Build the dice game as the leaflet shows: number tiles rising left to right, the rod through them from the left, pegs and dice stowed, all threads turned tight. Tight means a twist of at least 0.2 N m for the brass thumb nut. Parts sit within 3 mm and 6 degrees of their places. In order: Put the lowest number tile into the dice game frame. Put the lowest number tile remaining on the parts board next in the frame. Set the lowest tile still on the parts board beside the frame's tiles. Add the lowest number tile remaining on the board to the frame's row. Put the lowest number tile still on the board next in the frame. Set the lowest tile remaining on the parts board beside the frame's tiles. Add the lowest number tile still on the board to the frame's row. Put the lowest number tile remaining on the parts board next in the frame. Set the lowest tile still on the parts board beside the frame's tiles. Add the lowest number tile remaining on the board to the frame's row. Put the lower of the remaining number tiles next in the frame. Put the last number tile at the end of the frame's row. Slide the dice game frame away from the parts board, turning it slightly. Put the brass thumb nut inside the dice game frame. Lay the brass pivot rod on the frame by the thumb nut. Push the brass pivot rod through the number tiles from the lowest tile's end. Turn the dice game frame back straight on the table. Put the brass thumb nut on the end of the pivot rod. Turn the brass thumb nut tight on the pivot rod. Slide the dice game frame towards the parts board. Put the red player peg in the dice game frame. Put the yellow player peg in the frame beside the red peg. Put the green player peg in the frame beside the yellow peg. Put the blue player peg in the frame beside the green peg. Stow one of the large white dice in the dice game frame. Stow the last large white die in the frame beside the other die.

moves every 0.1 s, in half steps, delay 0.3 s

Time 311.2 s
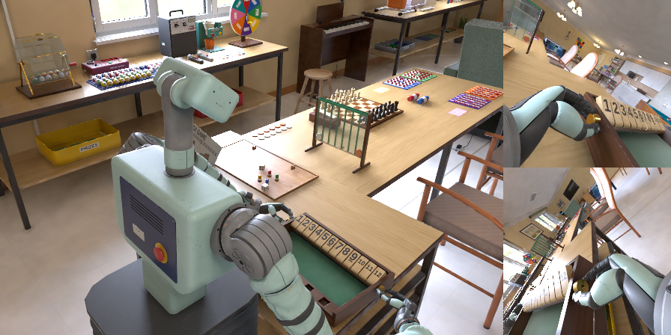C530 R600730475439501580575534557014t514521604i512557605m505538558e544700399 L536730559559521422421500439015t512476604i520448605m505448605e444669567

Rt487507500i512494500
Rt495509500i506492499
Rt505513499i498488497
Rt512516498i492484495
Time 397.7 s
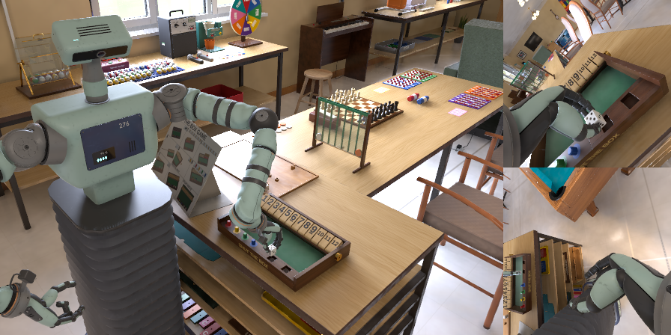C530 R407676416544527586532585458028t513511604i513567605m505537562e318639429 L519721509501600501424501435020t513477604i520445605m505445606e511631550

hold
hold
hold
L501498506
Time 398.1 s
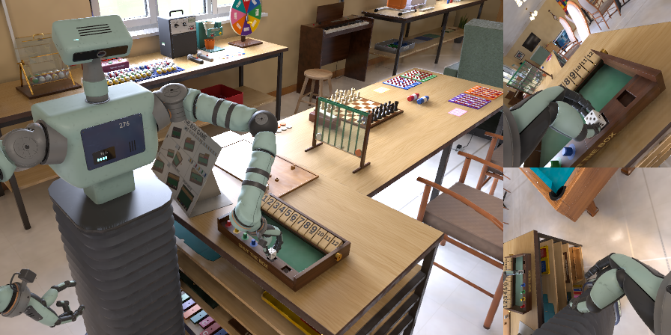C530 R407676416544527586532585458028t513511604i513567605m505537562e318639429 L519723509500600500424500435020t513477604i520445605m505445606e511632550

hold
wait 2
L501500506490500500500
L504504509478502501500
L503506512473502500500t502491498m500505498
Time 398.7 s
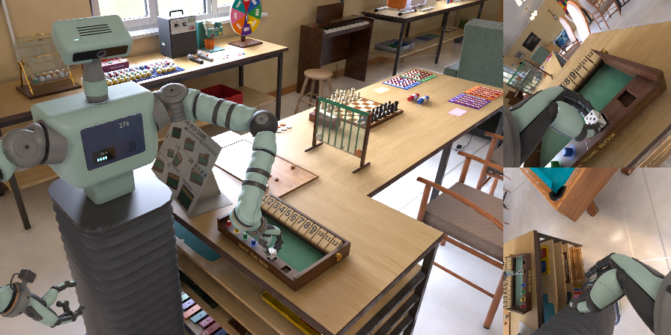C530 R408676416544527586532585458028t513511604i513567605m505537562e318639429 L520723510500600500424500435020t513477604i520445605m505445606e511632550

L501504512474500502500
L500504508482500502500
L500504502
L501504504
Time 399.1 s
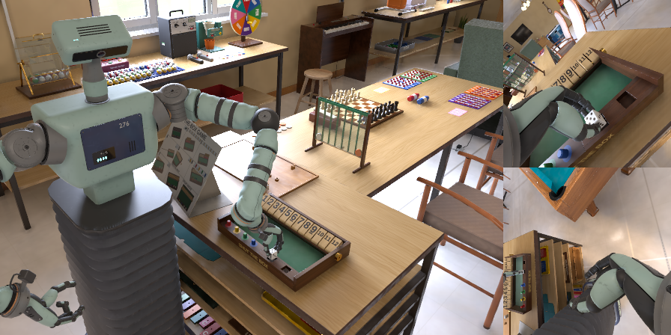C530 R407676416544527586532585458028t513511604i513567605m505537562e318639429 L520724510500599487423492436020t513477604i520445605m505445606e513633557

L499502506502500500500
L498500502514500499500
L499502496526500498500
L498504492528500498500
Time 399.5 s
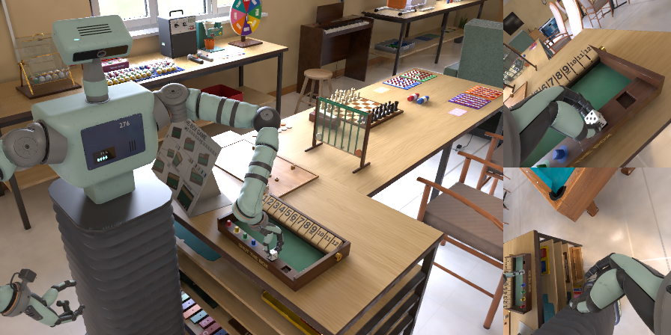C530 R408676416544527586532585458028t513511604i513567605m505537562e318639429 L520726511499598479424486437020t514477604i520445605m505445605e514634562

L498506492524500499500
L499506496516500498500
L500504500508500498500
hold
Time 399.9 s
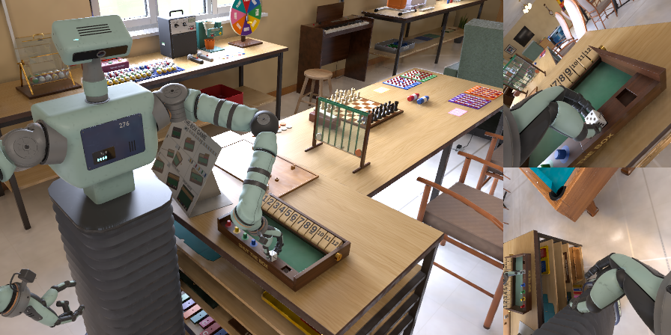C530 R407676416544527586532585458028t513511604i513567605m505537562e318639429 L520727511500600495423497436020t514478604i520445605m505445605e512634553

Lt500490498
L500498502
hold
Lt500492498i499503499m500503499
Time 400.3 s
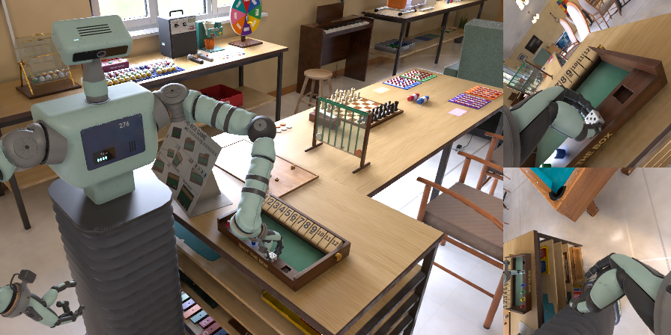C530 R408676416544527586532585458028t513511604i513567605m505537562e318639429 L520728510501600503423503436020t514478604i520445605m505445605e510636548

Lt500497500i500501500m500501500
L498496502t500501500i500499500m500499500
L498494502t500502500i500499500m500499500
Lt501502500i500498500m500498500
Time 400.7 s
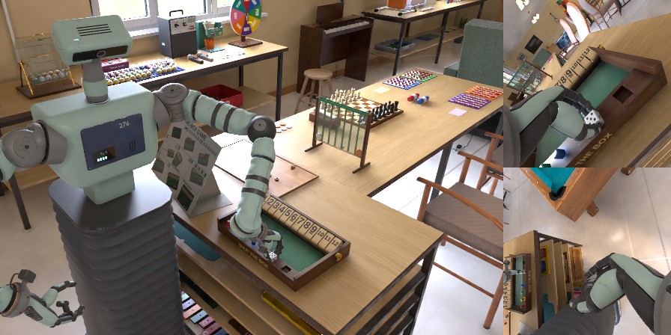C530 R407676416544527586532585458028t513511604i513567605m505537562e318639429 L520728510501600503423503436020t513478604i520445605m505445605e510636548

L500496502t501502500i500497500m500498500
L500492502t500505500i500494500m500494500
L501476504i500494500m500494500
L500458508500496500500
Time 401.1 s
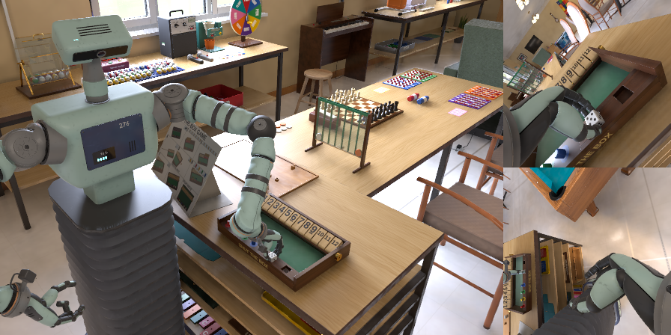C530 R408676416544527586532585458028t513511604i513567605m505537562e318639429 L520728510501600503423503436024t513480605i520443606m506444606e510635548

L497438533500484500500
L498430564500470500500
L498450597498460500500
L497478622498454500500
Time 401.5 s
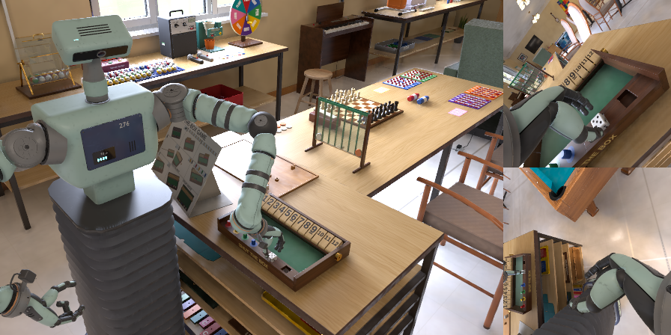C530 R408676416544527586532585458028t513511604i513567605m505537562e318639429 L520723510501600502424503435034t513484605i520437606m506437606e511632549

L499494631500450500500
L499500631500446500500
L497502632500444500500
L496504632500442502500
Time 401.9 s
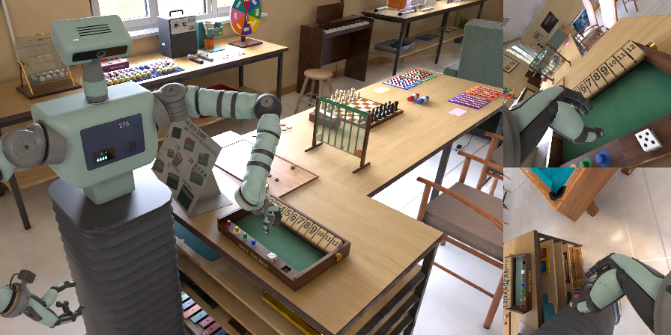C530 R407676416544527586532585458028t513511604i513567605m505537562e318639429 L519713530501600501445502417035t513485605i520436606m506437606e515623565

L495506630500440502500
L497508630500440500500
L497510630500442500500
L497510630500444500500
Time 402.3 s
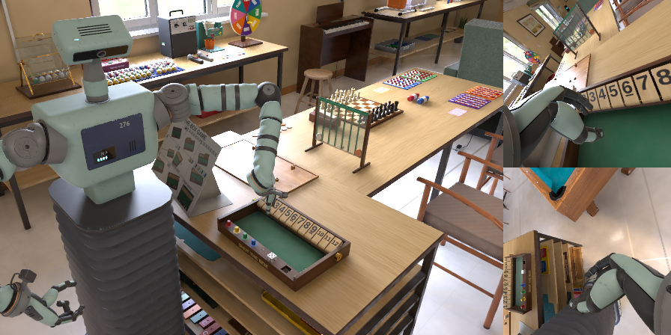C530 R408676416544527586532585458028t513511604i513567605m505537562e318639429 L519713558501600501484501401035t513485605i520436606m506437606e514621589

L497508628500446500500
L495508628500448502500
L496510626500452500500
L497514622500458500500
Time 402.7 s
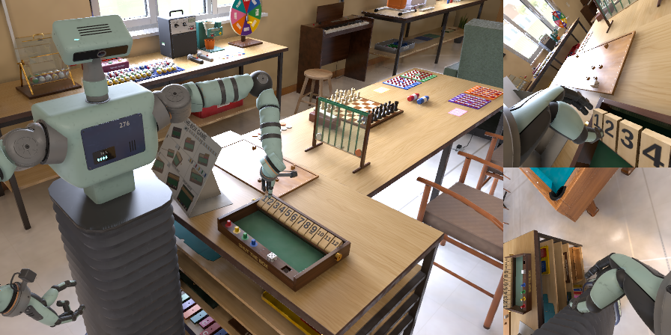C530 R408676416544527586532585458028t513511604i513567605m505537562e318639429 L518716587501600500528500404035t513485605i520436606m506437606e508618608

L496526599500466500500
L496538573500474500500
L499540539500484500500
L499534513500494500500
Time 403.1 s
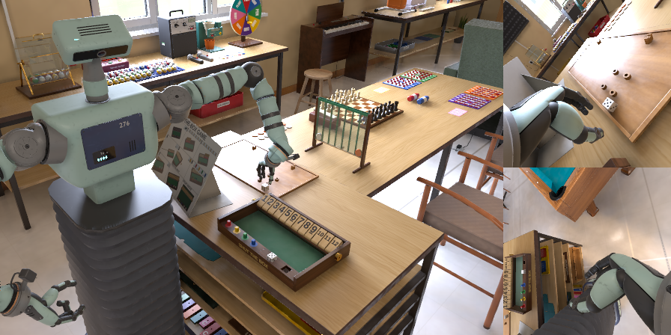C530 R408676416544527586532585458028t513511604i513567605m505537562e318639429 L518719614500600500561500421035t513485605i520436606m506437606e501614619

L498518502
hold
L496498501
hold
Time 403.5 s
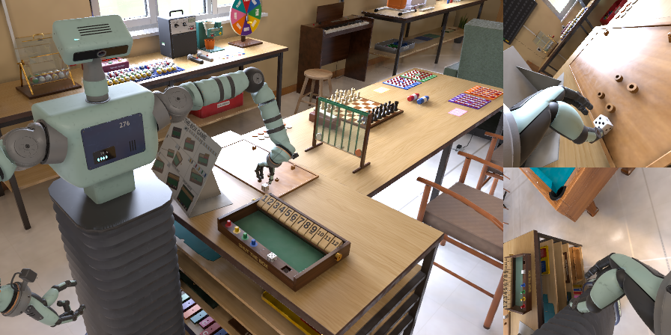C530 R408676416544527586532585457028t513511604i513567605m505537562e318639429 L517728624499600500572500430035t513485605i520436606m506437606e502620618

hold
L498506498
L498516498500500498500
L498520498
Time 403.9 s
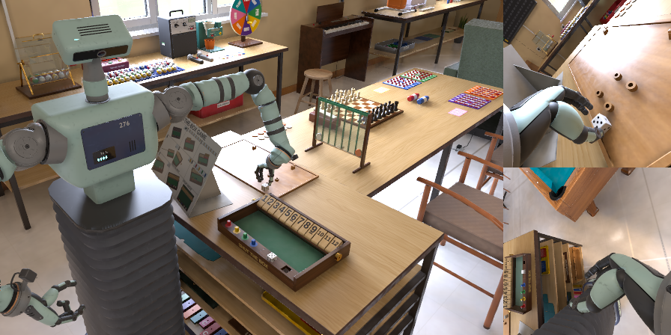C530 R408676416544527586532585458028t513511604i513567605m505537562e318639429 L517729624500600500571500430035t513485605i520436606m506437606e502621618

L498518500
L498510500
hold
hold
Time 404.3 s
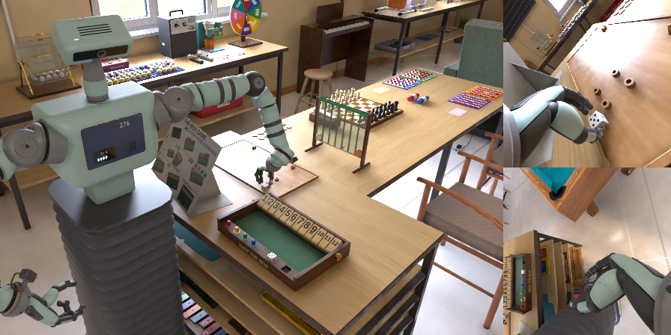C530 R408676416544527586532585458028t513511604i513567605m505537562e318639429 L517732624500600500571500430035t513485605i520436606m506437606e503623617

hold
hold
hold
L498496498
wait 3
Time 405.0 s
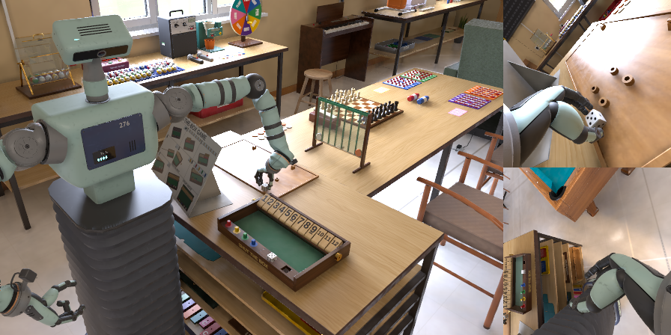C530 R408676416544527586532585458028t513511604i513567605m505537562e318639429 L517734624501600500571499430035t513485605i520436606m506437606e504624617

Lt500493500i500506500m500506500
hold
Li500506500m500506500
Lt500495500i500506500m500505500
Lt500496499i500503499m500503499
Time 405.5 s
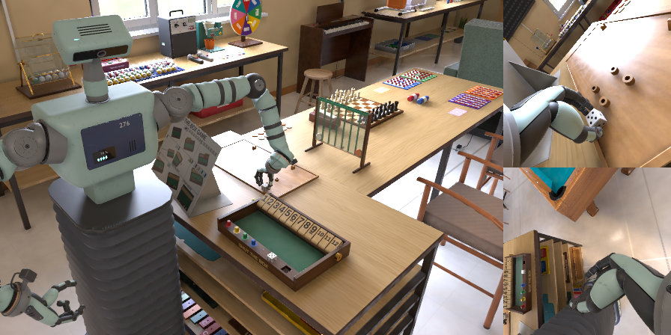C530 R408676416544527586532585458028t513511604i513567605m505537562e318639429 L517734624501600500571499430029t513482605i520439606m506440606e504624617

Lt500492498i499504499m500504498
Lt501489497i499504499m499505498
Li499504499
L498486500t501489497i500506498m500505498
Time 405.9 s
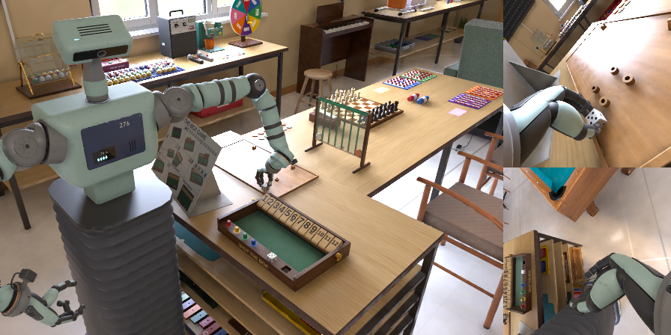C530 R408676416544527586532585458028t513511604i513567605m505537562e318639429 L517734624501600500571499430021t513478605i520444605m506444606e504624617

L498464500m500506498
L501444485500506500500t500490497
L504428456500518500500
L507436423500528500500
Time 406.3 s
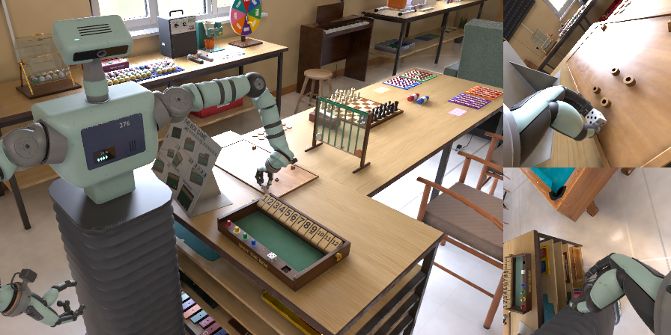C530 R408676416544527586532585458028t513511604i513567605m505537562e318639429 L517732624501600500571499430019t513477604i520444605m505444605e503623617

L510460393500536502500
L513480378502540502500
L514488372500544500500
L512488374500548500500e536520432
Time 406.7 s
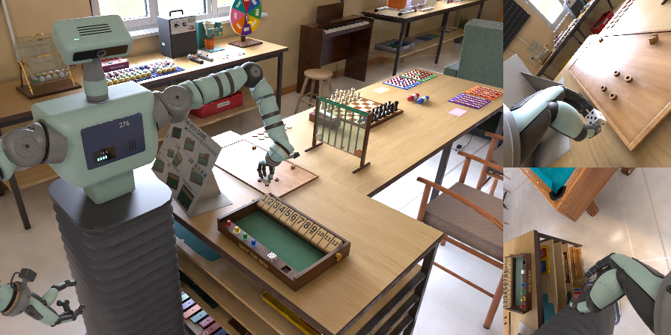C530 R408676416544527586532585457028t513511604i513567605m505537562e318639429 L518719611501600500559499419019t513477604i520445605m505445605e501615619

L511488376500550500500
L512488374500550500500
L514496363498552500500t500500501i497513499m500504499
L514504365498554502500t500502501i497513498
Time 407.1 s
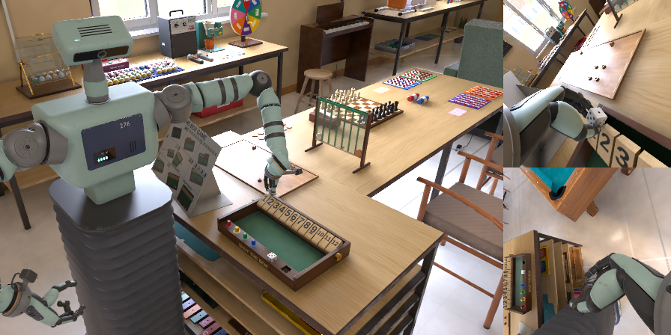C530 R408676416543527586532585458028t513511604i513567605m505537562e318639429 L522716585500600501529501404019t513474603i521441605m505443606e508619608

L511494397498542500500t500500501i499504499m500501500
L504494454498520498500t500506502i500499501m500497501
hold
hold
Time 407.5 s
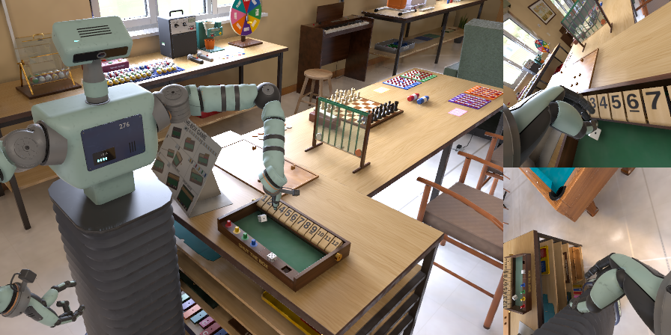C530 R408676416544527586532585458028t513511604i513567605m505537562e318639429 L525714556500600502489502401009t513470603i520448604m505449604e515623588

L499498504498500500500
L500498500
hold
hold
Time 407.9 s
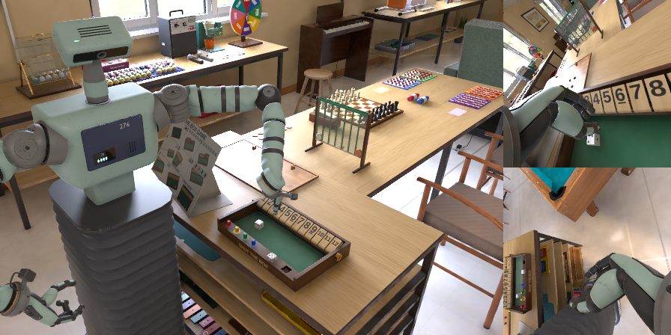C530 R407676416544527586532585457028t513511604i513567605m505537562e317639429 L525714553501600501485501401016t513475605i520446606m505446605e515623584

hold
hold
L489502505507508511500t500503500i500497500m500497500
L479508507516518523500t500509500i500491500m500491500
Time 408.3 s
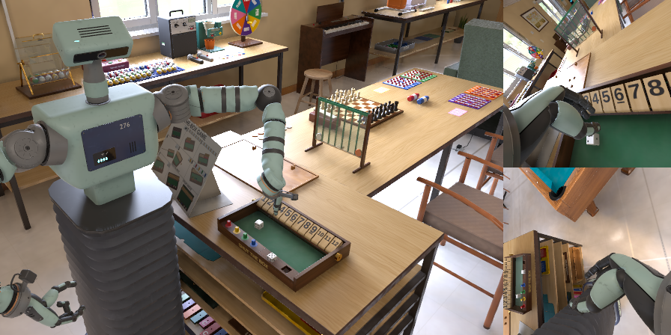C530 R408676416544527586532585458028t513511604i513567605m505537562e318639429 L525714553500600500485500401016t513475605i520446606m505446605e515623584

L473512506525530535500t500509500
L470518505529538547500
L475526506527538555500
L479530505524536558500
